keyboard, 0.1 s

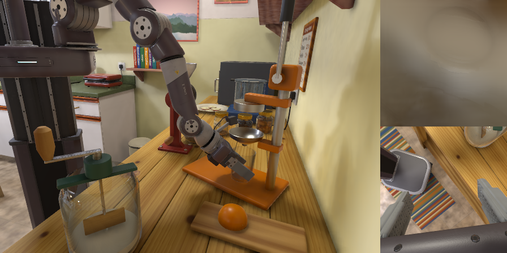R -473 41 368, 38 90 21, 70 -13 -70, 94. L 173 330 604, 77 63 4, 5 0 -100, 72. Camera 379, 1 31 95, 100 -2 0

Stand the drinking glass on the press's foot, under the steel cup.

L> f1 w1 z22
